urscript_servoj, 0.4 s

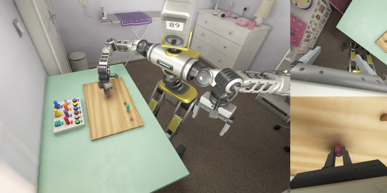R joints 43 77 -58 125 -106 84 51, 329 -317 35, 0 0 -100, 9 100 0, 20. L joints 20 110 6 120 120 -102 31, 282 372 297, 0 0 -100, 0 -100 0, 110. Torso joints 338. Base. Camera 742 462 781, -54 -51 -67, -71 70 3
servoj([0.7499, 1.3429, -1.0047, 2.1762, -1.8449, 1.4698, 0.8860]) # right
rq_move(208) # right
servoj([0.3516, 1.9200, 0.0960, 2.1008, 2.0991, -1.7787, 0.5402]) # left
rq_move(0) # left
set_torso([0.338])
set_base([0.000, 0.000, 0.0000])

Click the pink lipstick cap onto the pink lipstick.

servoj([0.8149, 1.3458, -0.9536, 2.1770, -1.7676, 1.5552, 0.8720]) # right
rq_move(255) # right
servoj([0.3507, 1.9204, 0.0964, 2.1006, 2.0991, -1.7783, 0.5401]) # left
set_base([0.000, 0.000, 0.0002])
